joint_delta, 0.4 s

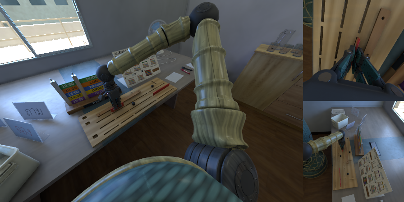R joints 130 38 49 121 -69 -64 -31, 622 -138 62, 0 0 -100, 99 12 0, 5. Torso joints 442. Camera 117 -49 545, 58 -43 -69, -59 -81 0

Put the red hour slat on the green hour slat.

R521465550434572444481495
